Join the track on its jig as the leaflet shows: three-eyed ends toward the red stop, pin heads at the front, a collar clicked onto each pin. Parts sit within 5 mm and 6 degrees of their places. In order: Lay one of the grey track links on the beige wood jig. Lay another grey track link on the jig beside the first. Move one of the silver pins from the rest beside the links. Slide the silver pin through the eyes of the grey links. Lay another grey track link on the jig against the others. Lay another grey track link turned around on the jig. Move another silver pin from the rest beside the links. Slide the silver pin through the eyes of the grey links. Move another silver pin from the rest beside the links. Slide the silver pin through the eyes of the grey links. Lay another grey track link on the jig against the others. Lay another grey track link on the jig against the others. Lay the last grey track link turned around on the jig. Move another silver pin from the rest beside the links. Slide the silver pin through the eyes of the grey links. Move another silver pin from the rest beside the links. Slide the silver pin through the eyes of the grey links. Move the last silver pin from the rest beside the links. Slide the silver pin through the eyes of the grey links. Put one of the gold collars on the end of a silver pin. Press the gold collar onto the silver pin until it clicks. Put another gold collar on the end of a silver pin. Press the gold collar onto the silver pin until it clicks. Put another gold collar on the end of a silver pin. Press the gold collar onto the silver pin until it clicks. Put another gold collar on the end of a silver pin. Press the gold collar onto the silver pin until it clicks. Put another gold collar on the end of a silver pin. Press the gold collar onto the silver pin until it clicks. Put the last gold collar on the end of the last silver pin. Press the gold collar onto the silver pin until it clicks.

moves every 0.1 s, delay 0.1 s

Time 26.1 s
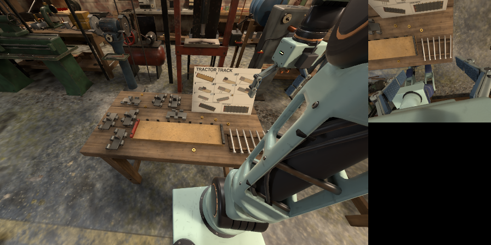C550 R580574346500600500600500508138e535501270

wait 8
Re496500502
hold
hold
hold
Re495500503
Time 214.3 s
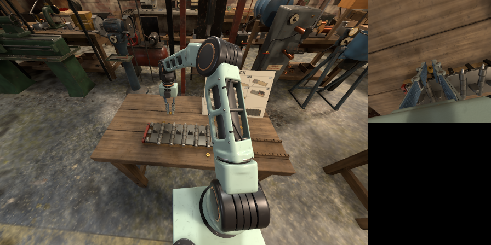C550 R479642390499598482600500492017e523538335

R516504481487500501500
R510507488491500501500
R505506493495500500500
hold
hold
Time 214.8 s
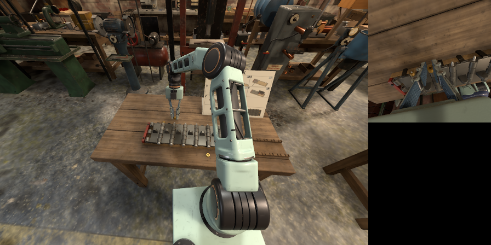C550 R485644384498595468600500492017e526542338

hold
R500500494495500500500
R499500488491500501500
R499503489492500501500
R500505492494500501500
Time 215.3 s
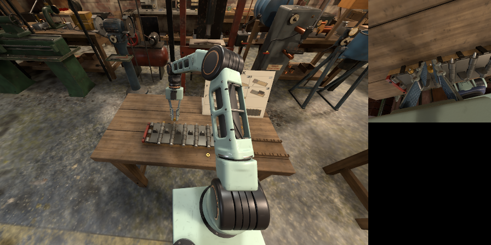C550 R484645380497591459600500492017e526545339

R500509495
R499511499
R499507500
R500503500
hold
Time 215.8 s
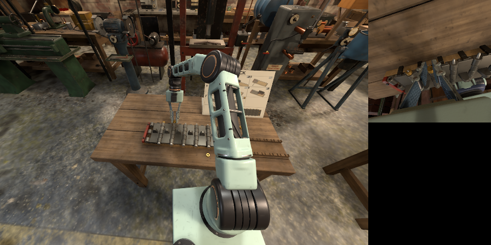C550 R484648379496590456600500492016e526548341

hold
R500504500
R500506500
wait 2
R501501504504500499500
R501498508509500499500
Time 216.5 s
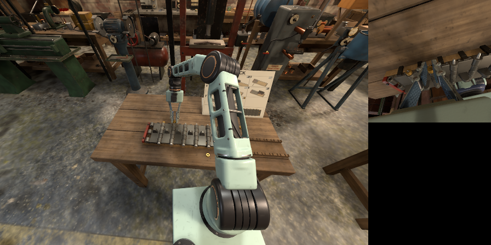C550 R484648380496590456600500492016e526547341

R501499511512500499500
R501501512513500499500
R500504507510500499500
R501506500507500499500
hold
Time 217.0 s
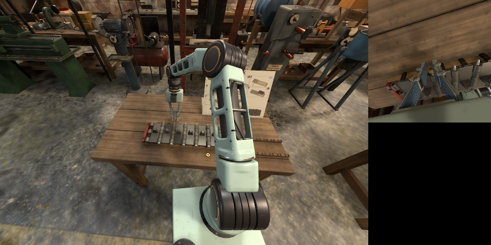C550 R485649384498597475600500492016e526539336

hold
hold
hold
R499500498
R499500497
